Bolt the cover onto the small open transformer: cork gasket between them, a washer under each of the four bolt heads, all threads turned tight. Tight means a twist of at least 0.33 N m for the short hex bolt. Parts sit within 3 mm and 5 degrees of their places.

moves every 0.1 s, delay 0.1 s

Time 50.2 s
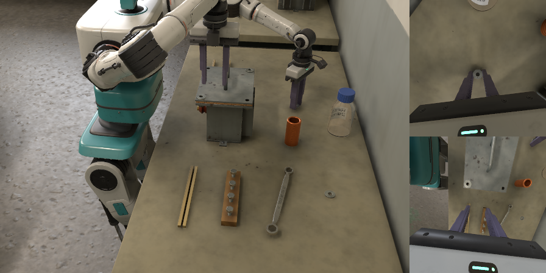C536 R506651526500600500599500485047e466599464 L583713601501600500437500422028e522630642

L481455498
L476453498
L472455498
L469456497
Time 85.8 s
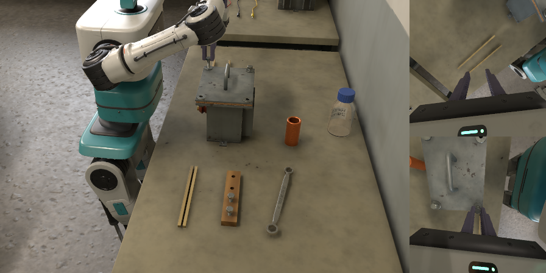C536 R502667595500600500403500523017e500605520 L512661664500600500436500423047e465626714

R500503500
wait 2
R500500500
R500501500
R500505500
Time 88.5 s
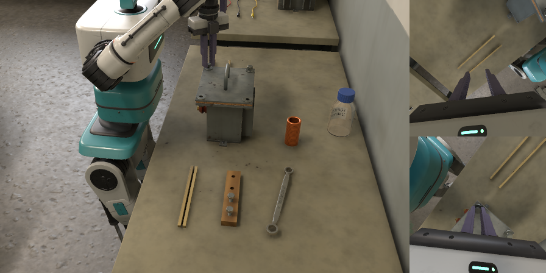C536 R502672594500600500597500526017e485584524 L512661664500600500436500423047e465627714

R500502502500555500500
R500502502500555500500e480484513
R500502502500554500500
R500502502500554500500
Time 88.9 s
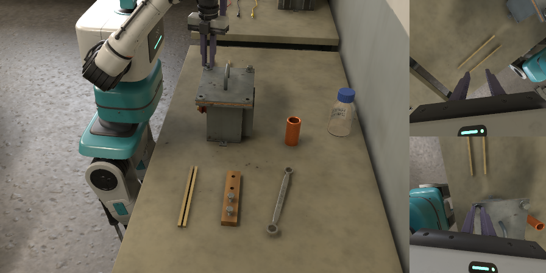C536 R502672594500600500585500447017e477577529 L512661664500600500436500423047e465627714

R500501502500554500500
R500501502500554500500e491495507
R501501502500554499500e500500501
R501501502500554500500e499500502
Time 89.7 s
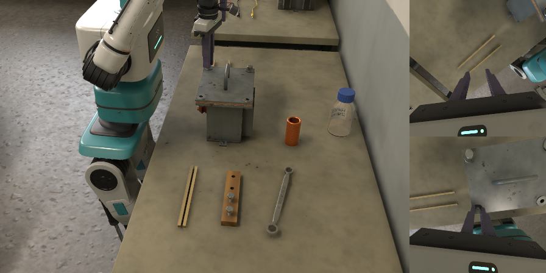C536 R502672594500600500435500424017e472574533 L512661664500600500436500423047e465626714

R501501501500550499500e500500501
R500501501500532500500
hold
hold
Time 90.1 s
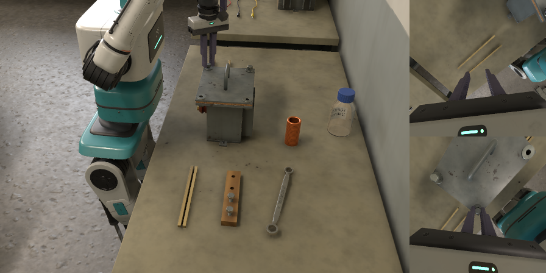C536 R502672594500600500407500463017e472574533 L512661664500600500436500423047e465626714

hold
R500501501500500500519
hold
hold
hold
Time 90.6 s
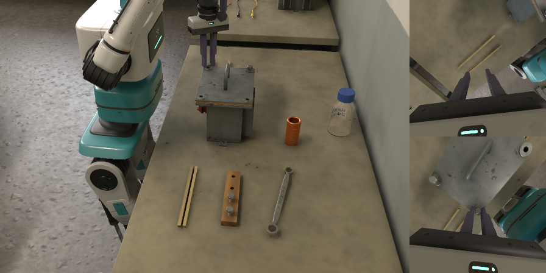C536 R502673595500600500407500463036e472574533 L512661664500600500436500423047e465627714

hold
hold
R500486499500496500500
R501472496500492500500
R502462486500486500500
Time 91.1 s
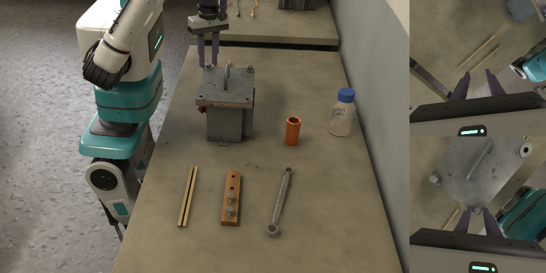C536 R502668594500600500409500459036e471573531 L512661664500600500436499423047e465627714

R503461474500480500500
R505470461500476500500
R505484451499476500500
R506493447499477500500
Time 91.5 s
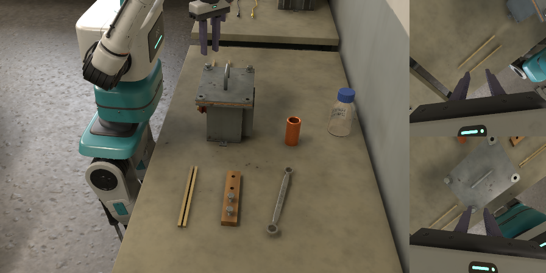C536 R504654578500600500428500430036e470572512 L512661664500600500436499423047e465627714

R506498446500477500500
R507500446500476500500
R507501446499476500500
R506504446499477500500
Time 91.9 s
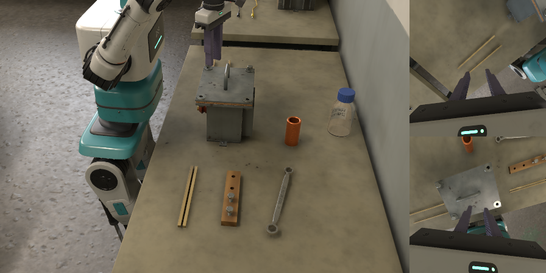C536 R506653557500600501453501412036e469578489 L512661664500600499436499423047e465627714

R506509447499477500500
R506517450499476500500e492523463
R506524452499476500500
R506528454499477500500
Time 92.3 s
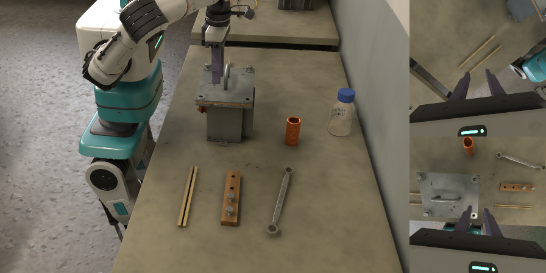C536 R509659535500600501487501401036e465589471 L512661664500600499436499423047e465627714

R506529455499477500500
R505529455499476500500
R505529455499476500500e485527475
R506529454499476500500e484526478
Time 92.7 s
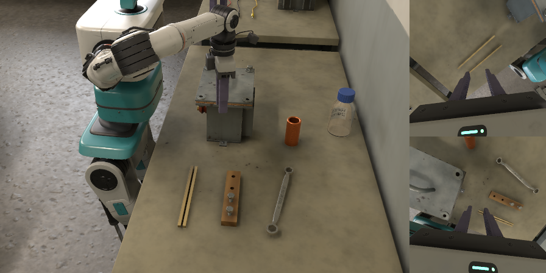C536 R511671515500600501523501403036e460603458 L512661664500600500436499423047e465627714

R506529455499476500500e484527479
R506529455500477499500e483526482
R505529455500477500500
R505529455499476500500
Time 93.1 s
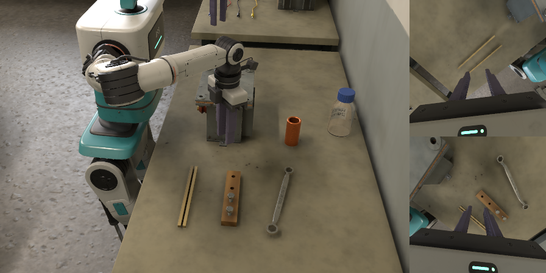C536 R514684495500600501555501417036e452614450 L512661664500600500436500423047e465627714

R506530456499476499500
R506530461499478499500e489524491
R504530468499481500500
R503525479499485500500
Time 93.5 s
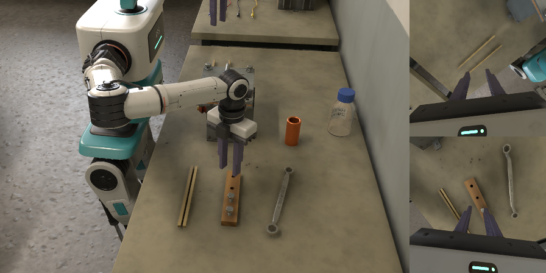C536 R516698477500600500580500440036e448624446 L512661664500600500436499423047e465627714

R502517489500490499500
R500508495500495499500
hold
hold
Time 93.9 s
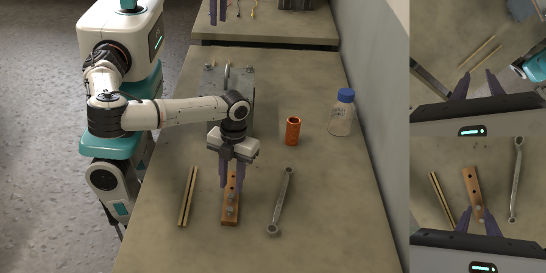C536 R517704472500600500587500450036e447626445 L512661664500600500436500423047e465627714

R501500501
hold
hold
hold
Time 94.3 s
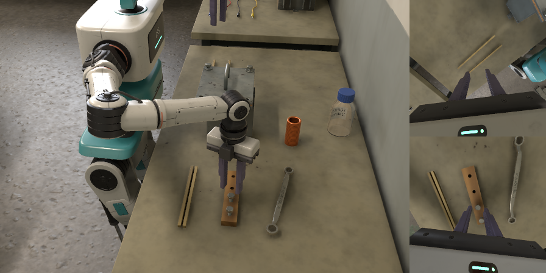C536 R517704472500600500587500450036e447626446 L512661664500600500436500423047e465627714

hold
R500507500500501501500
R500514500500502501500
R500516500500503500500
R500513500
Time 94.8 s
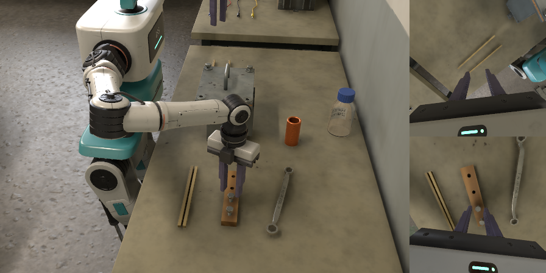C536 R517709472500600500585500448036e448627446 L512661664500600500436500423047e465627714

R500509500
R500506500e502505500
Re501504500
hold
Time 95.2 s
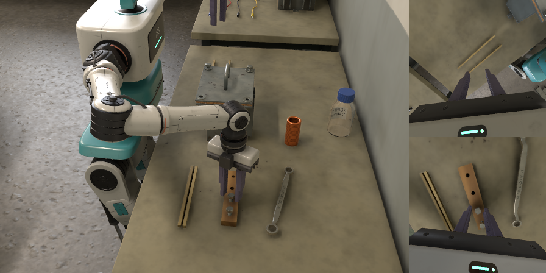C536 R517712472500600500585500448036e449629446 L512661664500600500436500423047e465627714

hold
hold
R500500500500500500465
hold
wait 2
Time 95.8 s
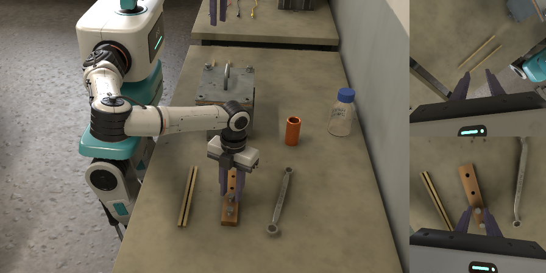C536 R517712472500600500585500448033e449628446 L512661664500600500436500423047e465627714

hold
hold
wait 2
R500488500500498500500
R500474501500493500500
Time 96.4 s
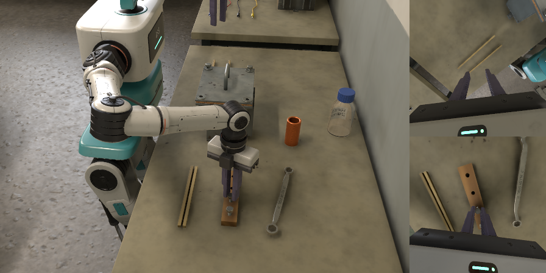C536 R517710472500600500586500449017e448628446 L512661664500600500436500423047e465627714

R501464504500480500500
R502459508500467500500
R504461518500461501500
R506467528499460501500
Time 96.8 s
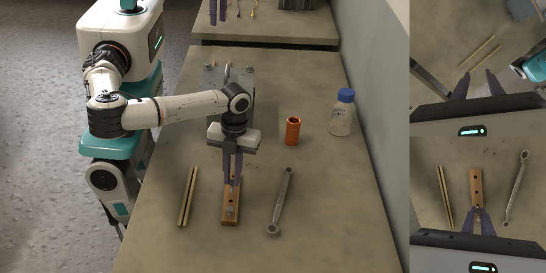C536 R518693477500600500599500489017e449624446 L512661664500600500436500423047e465627714

R508473534499460500500
R508476536500460500500e521483511
R508477537501460501500e524482514
R508477537501460501500e524484515
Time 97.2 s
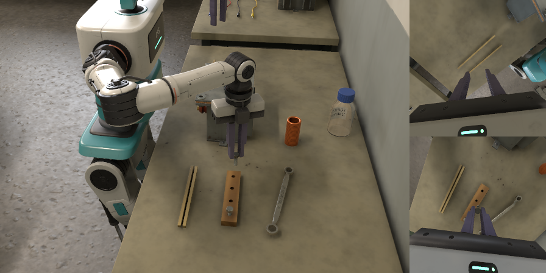C536 R521682492500600499588501548017e459617451 L512661664500600500436500423047e465626714

R508477537501461500500e523486516
R509476537500461500500
R509476537500460500500
R508477538501460500500
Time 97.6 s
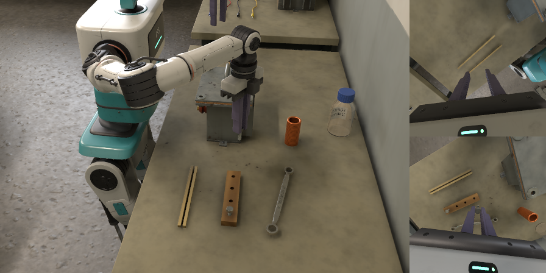C536 R524673506499600499552501586017e469611459 L512661664500600500436500423047e465627714

R508478538501461500500
R508478538500461500500e522487525
R509481539500460500500e522488527
R509485539500460500500e522492527
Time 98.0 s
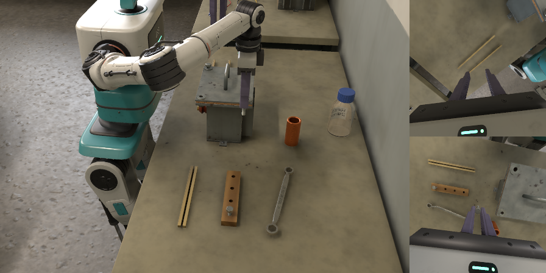C536 R528663523499600499494501600017e479606470 L512661664500600500436500423047e465627714

R508494538501463500500e521497526
R507502534501468500500
R505507525500476500500
R504508515500484499500
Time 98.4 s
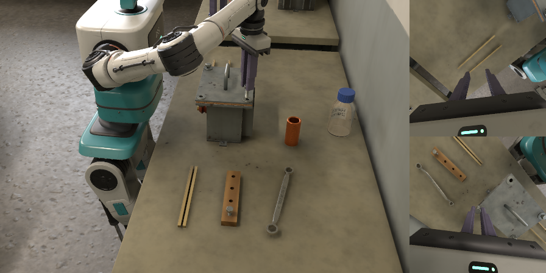C536 R531661539499600499445500583017e488606481 L512661664500600500436500423047e465627714

R502506506501492499500
hold
hold
hold
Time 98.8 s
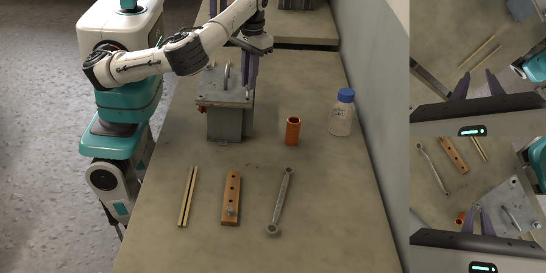C536 R532663541500600500436500577017e489607481 L512661664500600500436500423047e465627714

hold
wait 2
R500503500
R500507500
R499508500
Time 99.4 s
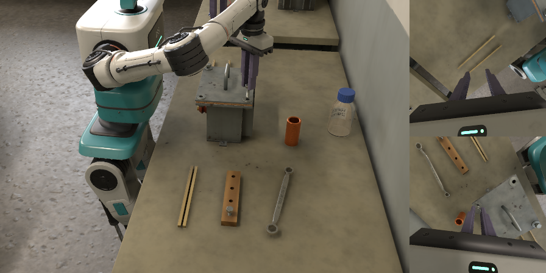C536 R532664541500600500436500577017e489608481 L512661664500600500436500423047e465627714

R500507499
R500506499
R500506500
hold
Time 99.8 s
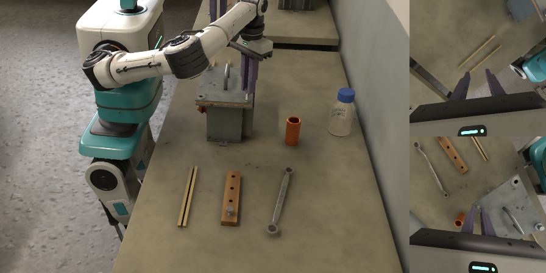C536 R532667541500600500436500577017e489609480 L512661664500600500436500423047e465627714

hold
hold
R500504500
R500509500
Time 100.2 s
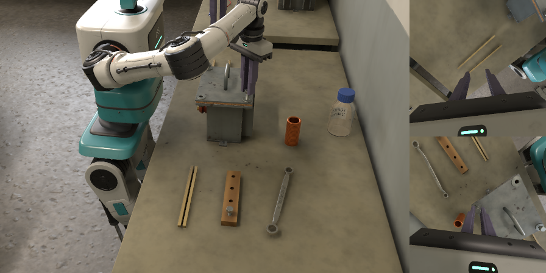C536 R532668541500600500436500577017e489610480 L512661664500600500436500423047e465627714

R500511500
R500509500
R500505500
hold
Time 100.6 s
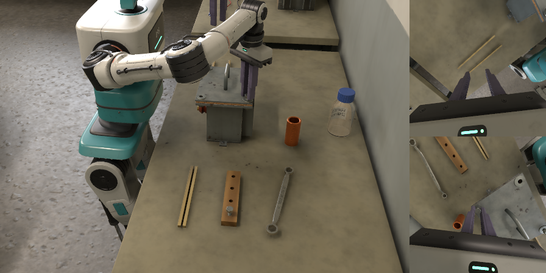C536 R532672541500600500437500577017e489611479 L512661664500600500436500423047e465627714

R499501501
hold
R499501501500503500500
R499501501500522500500e499494502
R499502501500543500500
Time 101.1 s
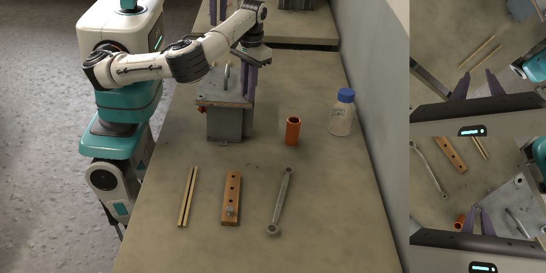C536 R532672541500600500456500590017e489610480 L512661664500600500436500423047e465627714

R499502501500553500500
R499502501500555500500e497490503
R499502501500555500500
R499502501500555500500
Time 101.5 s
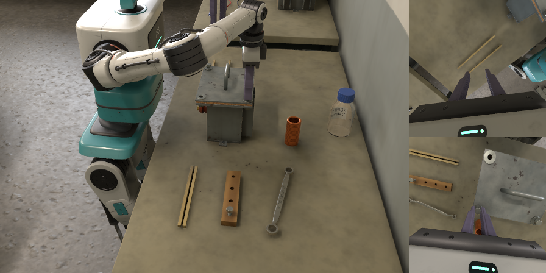C536 R532672541500600500526500597017e488606480 L512661664500600500436500423047e465627714

R499502501500555500500e496489504
R499502501500555500500
R499502501500555500500
R499502501500555500500e496487506
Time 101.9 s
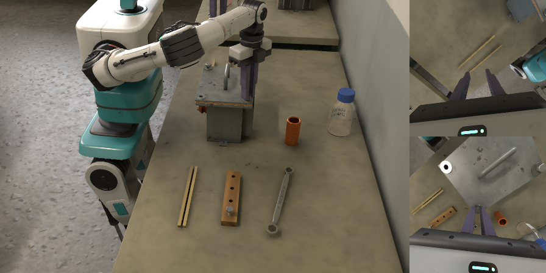C536 R532672541500600500589500546017e486602482 L512661664500600500436500423047e465627714

R499502501500555500500
R499502501500555500500
R499502501500555500500e495487507
R499502501500555500500
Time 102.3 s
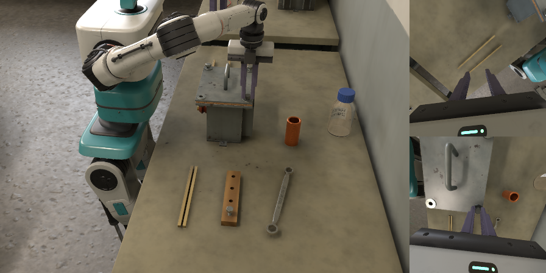C536 R532672541500600500594500466017e484596484 L512661664500600500436500423047e465627714

R499501501500555500500
R499501501500555500500e494486509
R499501501500555500500
R499501501500555500500
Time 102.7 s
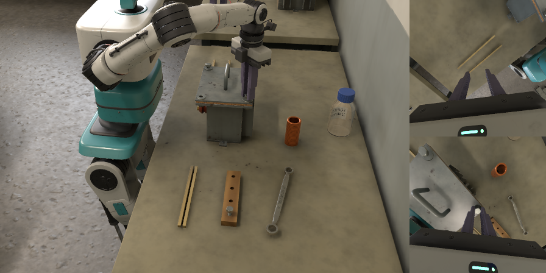C536 R532672541500600500538500408017e481590488 L512661664500600500436500423047e465627714

R499501501500555500500e494485513
R499501501500555500500e495489510
R499501501500555500500e498496505
R499501501500555500500e500500502
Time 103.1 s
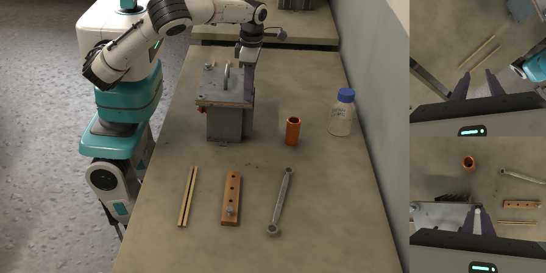C536 R532672541500600500457500410017e479586491 L512661664500600500436500423047e465627714

R499501501500555500500e501500501
R499501501500554500500e501500501
R499501501500554500500e501500501
R499501501500555500500
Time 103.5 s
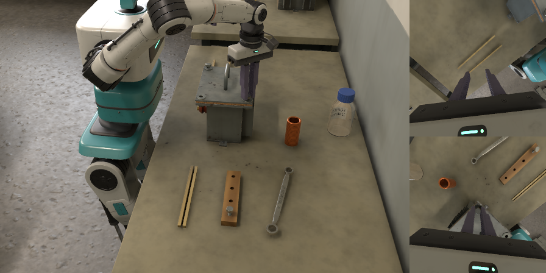C536 R532672541500600500405500470017e479586491 L512661664500600500436500423047e465627714

R499501501500555500500
R499501501500555500500
R499501501500555500500
R499501501500551501500e490482526
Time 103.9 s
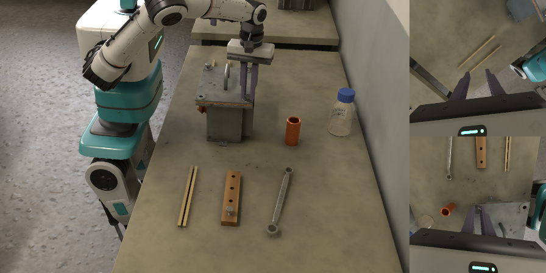C536 R532672541500600500414500550017e476581497 L512661664500600500436500423047e465627714

R499501501500532500500
hold
hold
hold
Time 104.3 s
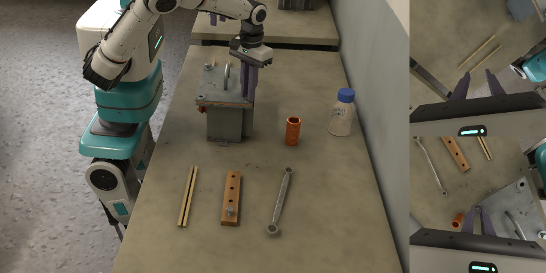C536 R532672541500600500431500573017e474577502 L512661664500600500436500423047e465627714

R499501501500499501519
hold
hold
hold
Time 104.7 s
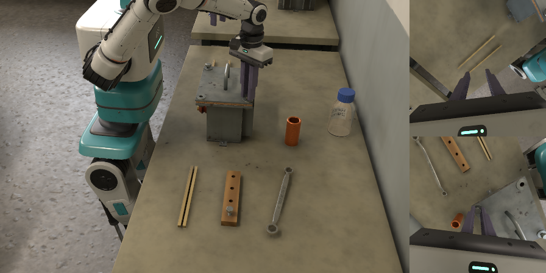C536 R532673541499600500431500573036e474577502 L512661664500600500436500423047e465627714

hold
hold
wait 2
R500487499500494500500
R499475495500485500500
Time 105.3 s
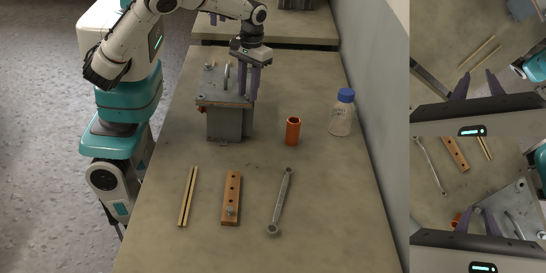C536 R532671541499600500428500570036e474577501 L512661664500600500436499423047e465627714

R496475482500473500500
R493484468500463500500e492513457
R492498459500458500500e496527443
R492511455500457500500e497537442
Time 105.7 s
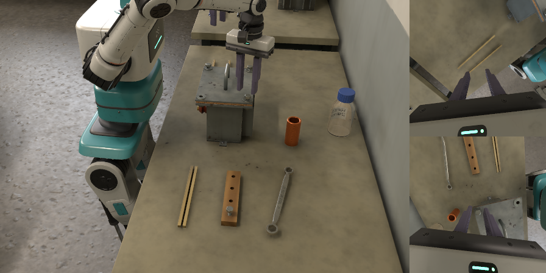C536 R530663532500600500406500534036e470583484 L512661664500600499436499423047e465627714

R492518456500458500500e493535451
R491520458500458500500
R491521459499457500500
R491522458499457500500e487535466
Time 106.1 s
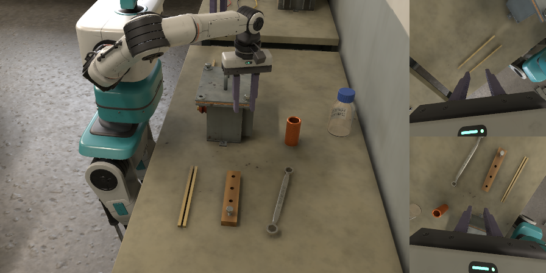C536 R525672510500600500407500463036e465597465 L512661664500600499436499423047e465627714

R491523458499457501500
R492523458500457501500
R492522459500457500500
R492522459500457500500
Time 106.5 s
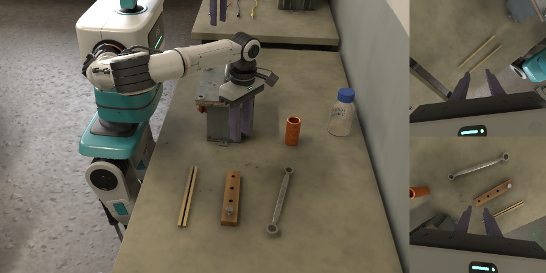C536 R522681494500600500442500419036e458611453 L512661664500600500436499423047e465627714

R491523458499457500500
R492523458499457500500
R492522459500457500500
R492522460500458500500
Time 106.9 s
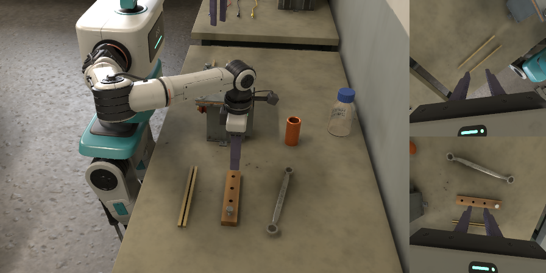C536 R519691476500600500503500400036e448621447 L512661664500600500436499423047e465627714

R493524464500460500500
R494525471499464500500
R496521481499473500500
R498515490500482500500
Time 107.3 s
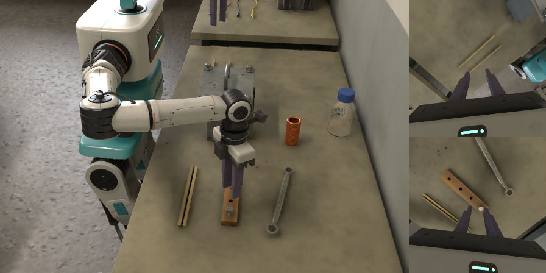C536 R516701461499600500555500417036e443628444 L512661664500600500436499423047e465627714

R499508496500491500500
hold
hold
hold
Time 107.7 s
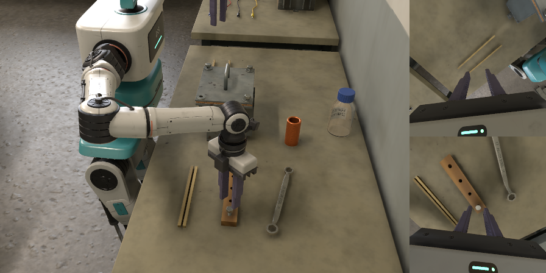C536 R515704460499600500565500424036e442628444 L512661664500600500436500423047e465627714

hold
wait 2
R501507499500520499500
R501515499500537499500
R500516499500535500500
